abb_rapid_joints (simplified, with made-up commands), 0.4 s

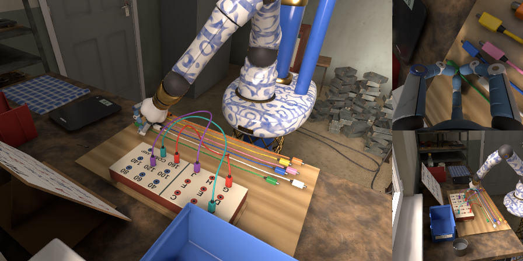R joints -16 41 -40 121 -35 18 -72, 433 -270 19, 1 -60 -80, -1 80 -60, 12, tips 0 -13 132, 13 6 133, -13 6 133. Torso joints 576. Base. Camera 968 263 521, -71 -41 -58, -52 85 3
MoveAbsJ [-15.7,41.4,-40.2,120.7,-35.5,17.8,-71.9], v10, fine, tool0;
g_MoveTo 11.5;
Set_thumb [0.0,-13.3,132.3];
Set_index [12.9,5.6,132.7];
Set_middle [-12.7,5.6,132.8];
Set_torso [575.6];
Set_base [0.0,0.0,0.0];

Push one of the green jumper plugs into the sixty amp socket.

MoveAbsJ [-16.0,42.3,-40.6,120.6,-35.6,17.3,-71.5], v10, fine, tool0;
g_MoveTo 0.0;
Set_thumb [0.0,-9.7,130.0];
Set_index [5.2,3.2,129.3];
Set_middle [-5.2,3.3,129.4];
Set_base [0.1,0.1,0.0];
